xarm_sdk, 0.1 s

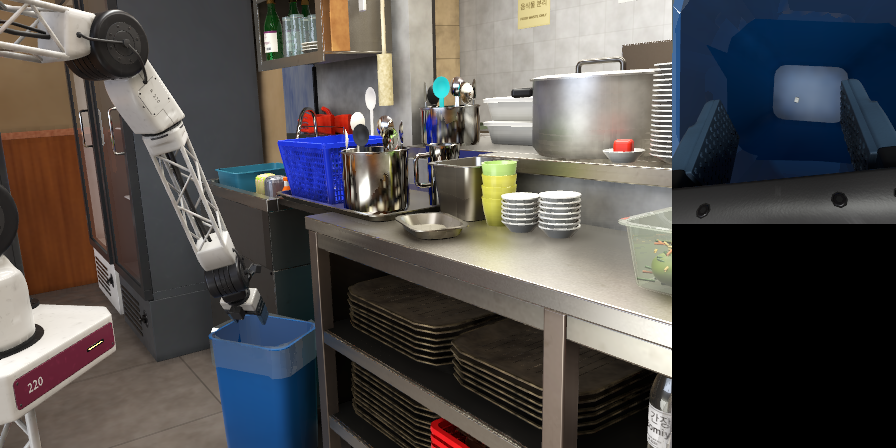R 240 684 499, 3 61 -79, 100 -5 0, 73. Camera 896 -806 1085, -25 95 -21, 97 24 -6
arm.set_servo_cartesian([240.1, 684.3, 498.8, 180.0, -37.4, 87.1])
arm.set_gripper_position(661)

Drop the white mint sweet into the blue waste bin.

arm.set_servo_cartesian([240.0, 683.2, 518.8, 180.0, -37.3, 87.0])
arm.set_gripper_position(847)
